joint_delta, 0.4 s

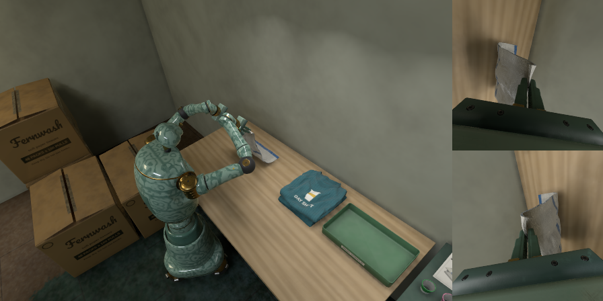R joints 107 26 -67 103 104 -126 21, 587 -102 358, 68 0 -73, -73 -1 -68, 5. L joints 106 25 -65 103 105 -129 23, 587 102 356, 67 0 -74, 74 0 67, 5. Torso joints 266. Base. Camera -178 -1202 1428, 35 66 -67, 81 -58 -14

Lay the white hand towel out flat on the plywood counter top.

R517520466543584490563499 L518521463543586490561499 B500500500
